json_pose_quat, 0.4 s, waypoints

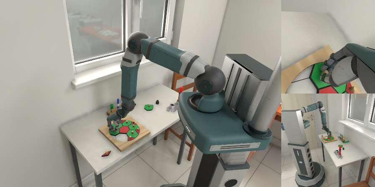R 437 -291 36, -8 5 -100, 78 -62 -9, 5, tips 15 36 124, 24 56 125, 7 57 125. Base. Camera 418 620 859, -13 -84 -52, -99 12 4
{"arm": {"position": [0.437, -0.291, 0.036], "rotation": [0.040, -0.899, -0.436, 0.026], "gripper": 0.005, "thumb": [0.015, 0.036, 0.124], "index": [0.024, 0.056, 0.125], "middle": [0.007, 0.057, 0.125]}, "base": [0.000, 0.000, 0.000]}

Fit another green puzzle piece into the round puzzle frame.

{"arm": {"position": [0.438, -0.291, 0.037], "rotation": [0.040, -0.898, -0.437, 0.026], "gripper": 0.012, "thumb": [0.015, 0.031, 0.125], "index": [0.024, 0.061, 0.126], "middle": [0.007, 0.062, 0.125]}}
